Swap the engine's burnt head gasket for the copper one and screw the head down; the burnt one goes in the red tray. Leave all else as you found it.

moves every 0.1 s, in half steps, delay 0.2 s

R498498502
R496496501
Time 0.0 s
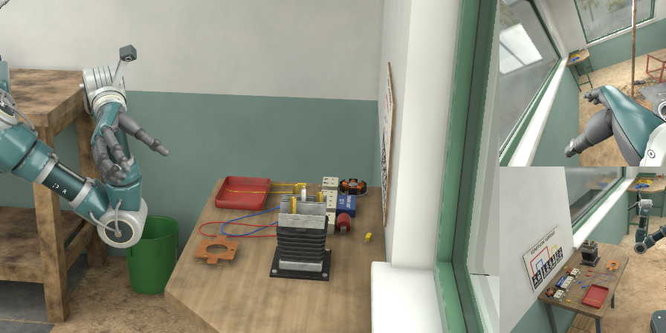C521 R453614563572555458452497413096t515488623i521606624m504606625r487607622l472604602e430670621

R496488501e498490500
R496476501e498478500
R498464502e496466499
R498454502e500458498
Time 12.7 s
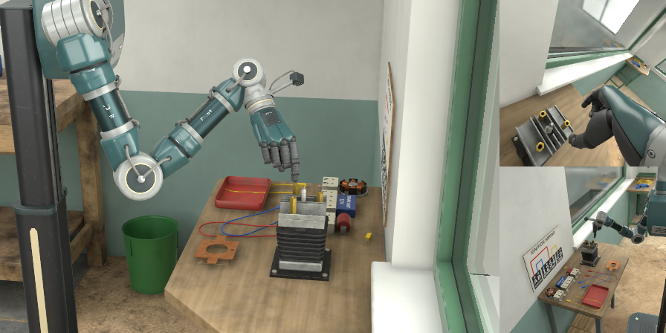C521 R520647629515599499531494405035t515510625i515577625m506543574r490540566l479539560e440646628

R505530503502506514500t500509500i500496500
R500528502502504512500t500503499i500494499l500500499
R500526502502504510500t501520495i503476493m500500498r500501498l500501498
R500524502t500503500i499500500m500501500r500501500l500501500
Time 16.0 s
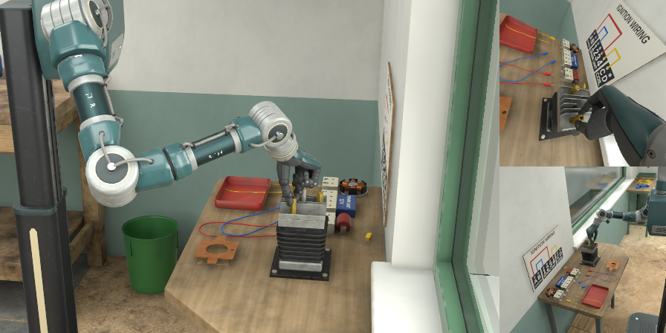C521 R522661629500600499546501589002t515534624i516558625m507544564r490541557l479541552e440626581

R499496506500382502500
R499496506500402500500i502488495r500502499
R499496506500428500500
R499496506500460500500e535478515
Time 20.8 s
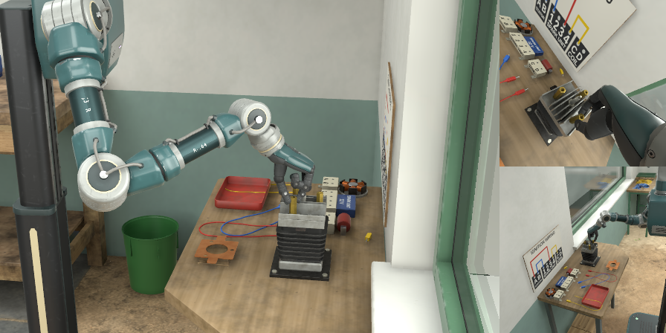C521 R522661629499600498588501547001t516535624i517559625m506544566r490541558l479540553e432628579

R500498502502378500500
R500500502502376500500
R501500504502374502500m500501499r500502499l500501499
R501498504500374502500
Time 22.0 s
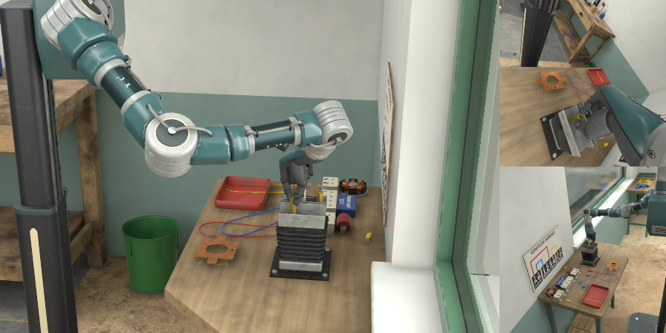C521 R522661629500600501449500586002t517535624i516559625m506545563r490543556l478542551e461616587

R498500502498586500500t500498500i500501500
R496500499500616500500i500502500
R496498499500624500500
R496498501500624500500e408528470
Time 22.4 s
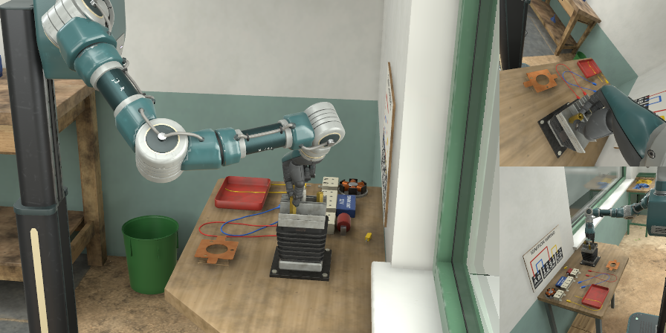C521 R523661629500600499488501599006t517533624i516561625m506545563r490543556l478542551e449620580

R499498504500622498500e417546501
R499498504500620498500t500499500m500500501e428560529
R499498504500620498500t499498500m500501503r500499502l500499501
R498498502500622498500t499498500m500501503e464564570
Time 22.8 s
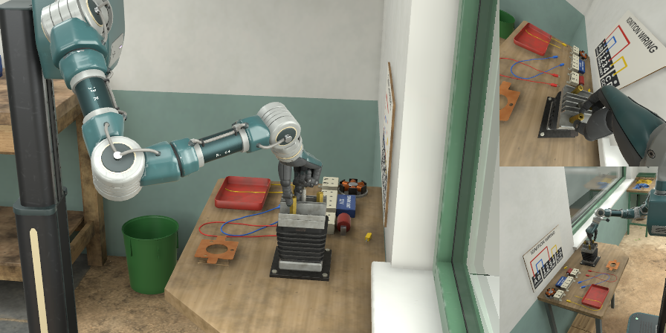C521 R522661629500600500568500573007t517533624i516562625m506545563r490543556l478542551e432628579

R498500502500624498500m500500502l500499501
R498500502500626500500m500500502r500500502l500500501
R496500503498628500500t499499500i499501500m500498504r500497504l501499505
R496500503498628502500m500499504r500498506l501499504
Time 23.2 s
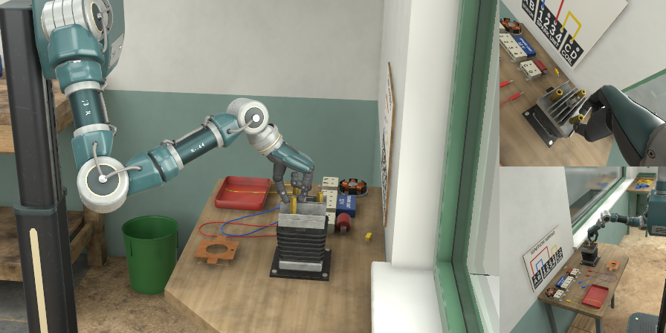C521 R522661629500600501600500497009t516530624i516563625m506546566r490542557l478540552e428641597

R496500503498628502500m500498506e558514614
R495500505498616502500r500501503l500500502
R495498505496592501500r500500502
R495498505496560503500m500500502r500500502l500500502
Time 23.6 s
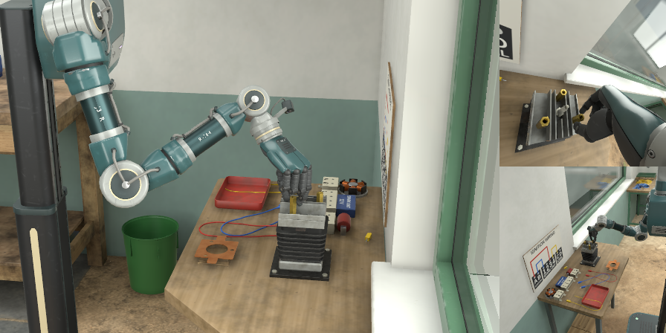C521 R522661629500600501560501420009t516530624i515564625m507544572r490540563l478539556e438646620

R496498503498528502500
Rr500500501l501500502
hold
hold
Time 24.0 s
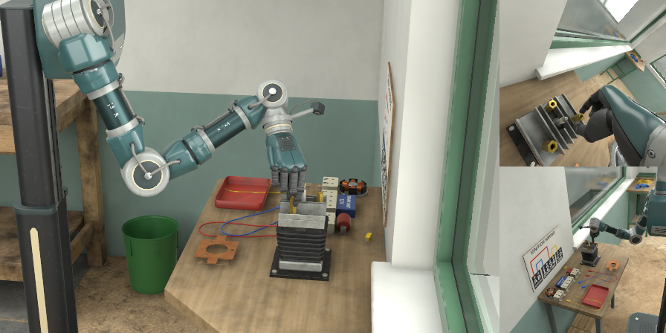C521 R522661629500600500528500404009t516530624i515564625m507543574r490540565l478539558e442645628

Rt499504500i500496500
R497500505498498500500
R496500503500494500500t500504500i501496500
R498500502500490500500t500504500i500499500
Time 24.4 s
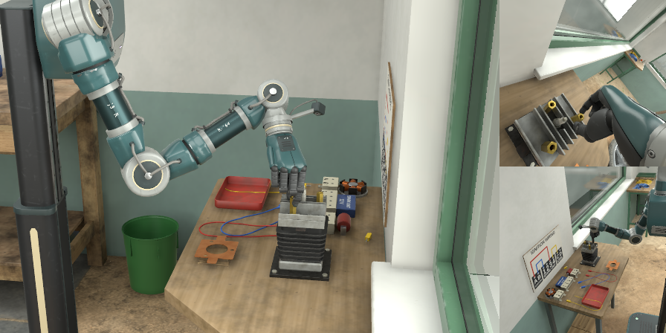C521 R522661629500600500528500404006t515531624i515562625m507543574r490540566l479539560e442645628

R498498502500470500500t500501500i500497499e487502468
R498498502500446500500t501507498i501491497m500500498r500500498l500500498
R498498500500414500500t502512495i503484494m500500497r500500497
R500498500500390500500t502514495i503484494m500500497r500500497l501500497e449494393
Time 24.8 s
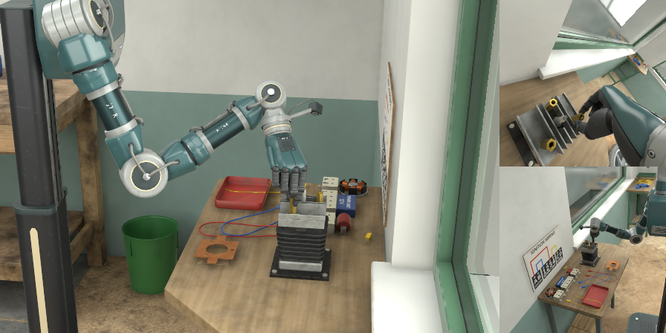C521 R522661629500600500543500410003t515534624i515561625m507543574r490540566l479539559e439645622

R500496502500376498500t501515495i503484495m500500497r500500497
R500496502500374498500m500500497r500500497l501500498
R501496504502374498500m500500497r500500497l500500498
R501498504502374500500i502485494m500500497r500500497l500500498
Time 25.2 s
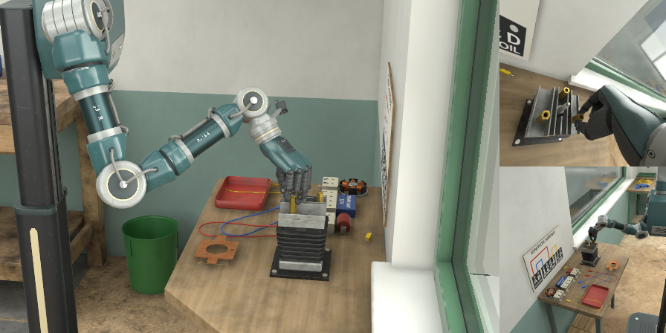C521 R522661629499600499594500465001t516535624i516559625m507543570r490540562l479539556e429642599

R501498504502376500500
R500498502502380500500m500500497r500501497l500501498
R500498502502382500500e548444458
R500498502502380500500m500500497l500501498
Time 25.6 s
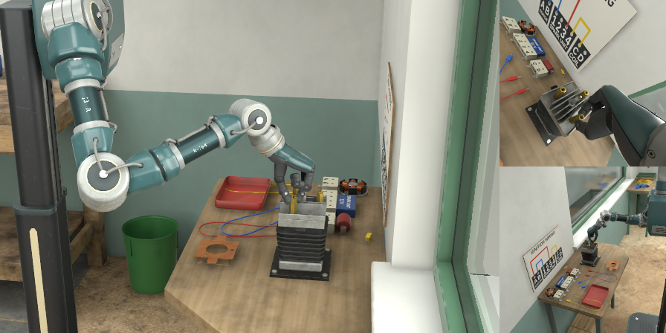C521 R522661629500600499587501550001t515535624i516558625m507544567r490540559l479540554e432628579

R500498502502378502500
R500500502502376502500m500501498r499501499l500501499
R498500502500374500500
R498498502500376500500
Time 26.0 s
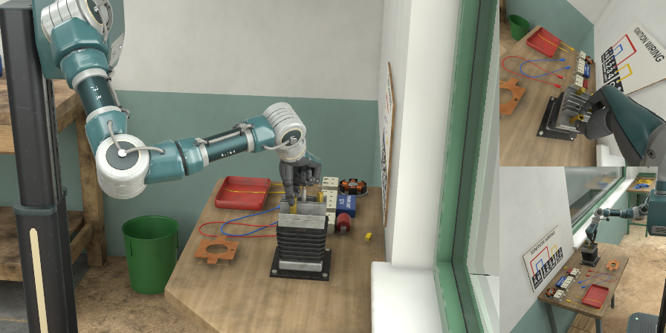C521 R522661629500600500520500598001t516535624i516558625m507544564r491541557l479541552e447620579

R498498502500414502500r500502499
R498498502500462502500
hold
hold
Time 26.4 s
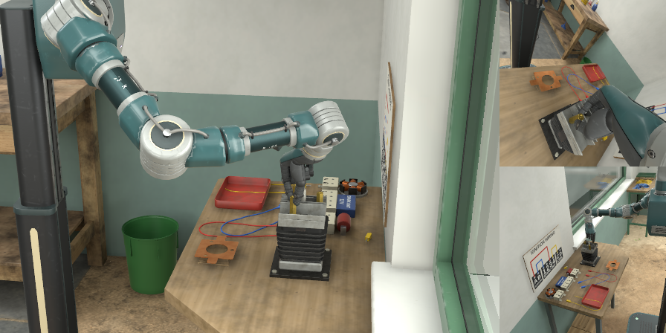C521 R522661629500600501451499587002t516535624i516558625m507545563r490542556l478542551e460616586

R498498502498508500500t501513495i502488495
R498500502498522500500t500505498i500495498
R498500500498560500500t500499500i500501500
R498498500500598500500
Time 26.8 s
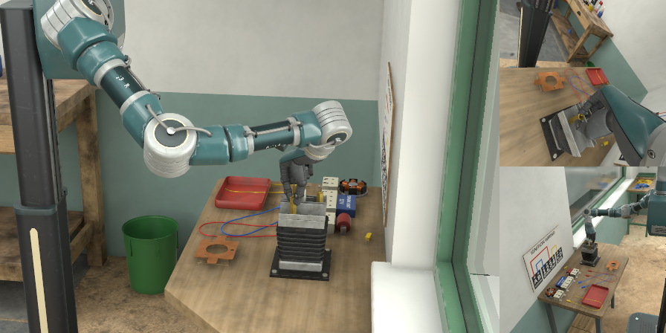C521 R522661629500600501454500589002t516535624i517559625m507545563r490543556l478542551e459616586

R498498500500618500500t501498500i500501500
R498498500500622500500t501498500i500501500e407530464
R498498502500620498500t501498500i500501500
R499498504500616498500
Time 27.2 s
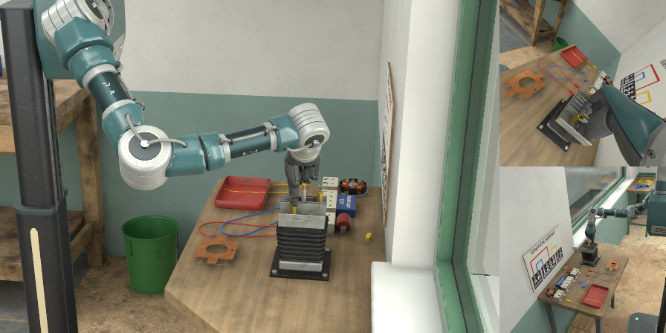C521 R522661629500600500519500598006t516532624i516562625m507545563r490543556l478542551e443622578

R499498504500612498500t500499500m500500501e443536511
R499498504500612498500t499499500i499501500m500499505r500499502l500498504
R497500505500614500500i499501500m500500506r500498506l500499503
R496500503500620500500i499501500m500500504r500499504l501497503e490568591
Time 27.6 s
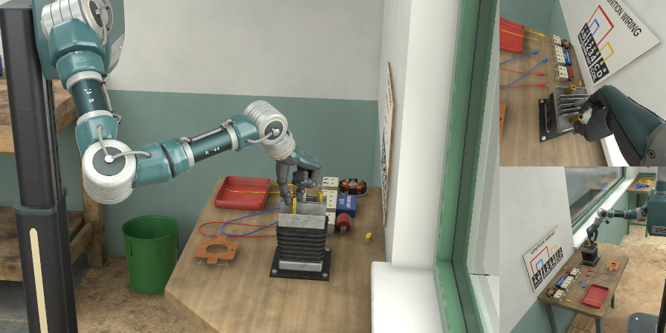C521 R522661629500600500585500553008t516531624i516563625m507545564r490543556l478542551e430629579

R498500502500624500500m500500502l501498503
R496500503498626500500m499500502r500500502l501499503
R496500503498624500500
R496500503498624502500t500499501m500500502r500500502l500500502
